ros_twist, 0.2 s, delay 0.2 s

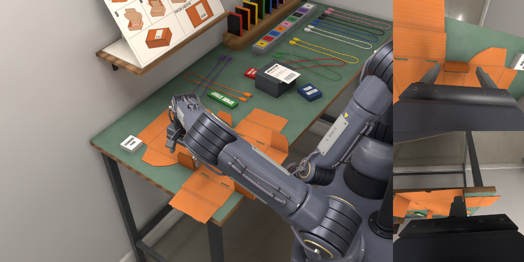R 294 74 57, 64 -3 -77, 1 100 -3, 0. L 578 88 57, 13 -1 -99, 99 5 13, 88. Base. Camera -90 802 1054, 48 -56 -68, -80 -59 -8

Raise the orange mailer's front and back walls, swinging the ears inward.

right_twist: {linear: {x: 0.003, y: 0.004, z: -0.016}, angular: {x: 0.02, y: -0.02, z: -0.02}}
right_gripper: {position: 0.000}
left_twist: {linear: {x: -0.002, y: -0.004, z: -0.014}, angular: {x: 0.00, y: 0.00, z: 0.00}}
left_gripper: {position: 0.088}
cmd_vel: {linear: {x: 0.000, y: 0.000}, angular: {z: 0.00}}
